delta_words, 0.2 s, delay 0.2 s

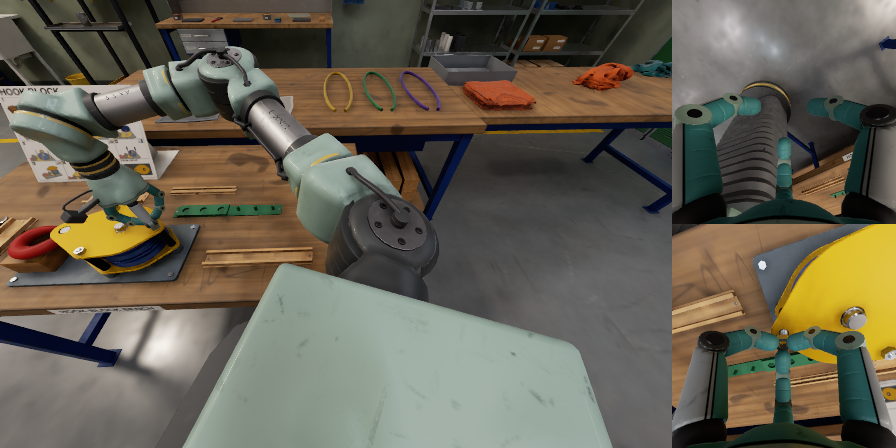R -435 408 346, 0 100 0, -73 0 68, 12, tips 0 -15 132, 12 6 132, -12 5 132. L -491 298 -355, 0 100 0, -98 0 20, 57, tips 0 36 138, 32 -18 138, -32 -18 138. Base. Head -73 50. Camera 1353, 0 77 64, 100 0 0

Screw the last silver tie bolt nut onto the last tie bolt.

R down 13 away 1 close 12t500504497i496497498m507497496 L right 0 close 1t500500500i500500500m499500500 B500500500 E500500
